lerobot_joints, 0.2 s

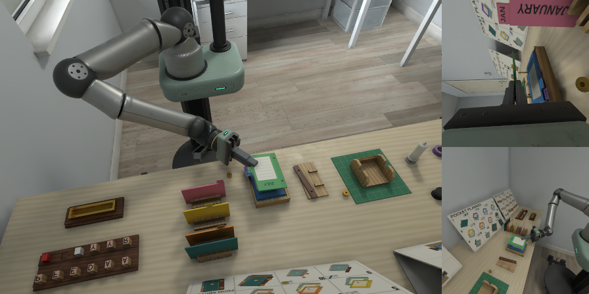R joints -131 -80 -136 136 -52 -57 -142, 491 157 82, 73 67 -8, 0 -13 -99, 3. Torso joints 531. Base. Camera 911 45 717, -62 4 -78, 15 99 -8
{"j1.pos": -131.3, "j2.pos": -80.4, "j3.pos": -136.0, "j4.pos": 135.7, "j5.pos": -52.2, "j6.pos": -56.7, "j7.pos": -142.3, "grip.pos": 3, "t1.pos": 530.8, "forward.pos": 0.0, "left.pos": 0.0, "turn_left.pos": 0.0}

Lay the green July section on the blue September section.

{"j1.pos": -131.3, "j2.pos": -80.8, "j3.pos": -136.2, "j4.pos": 135.2, "j5.pos": -52.8, "j6.pos": -56.6, "j7.pos": -142.2, "grip.pos": 0, "t1.pos": 530.8, "forward.pos": 0.0, "left.pos": -0.1, "turn_left.pos": 0.0}
